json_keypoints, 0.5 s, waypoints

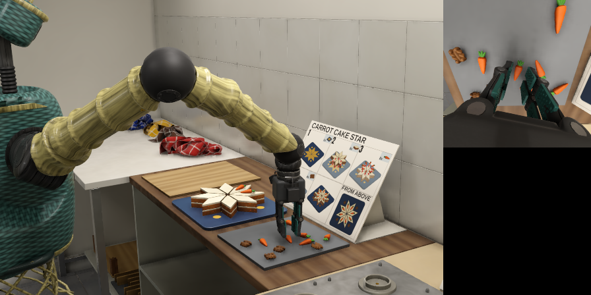R 649 -528 50, 0 0 -100, 94 -35 0, 28. Base. Camera -272 -1744 677, 49 84 -25, 86 -51 -4
{"arm": {"points": [649.0, -528.3, 170.4, 626.5, -519.7, 50.5, 671.1, -536.4, 50.4]}, "base": [0.0, 0.0, 0.000]}

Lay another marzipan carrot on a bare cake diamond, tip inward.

{"arm": {"points": [649.5, -529.0, 151.3, 627.2, -520.5, 31.3, 671.4, -537.2, 31.2]}, "base": [0.1, 0.0, 0.000]}
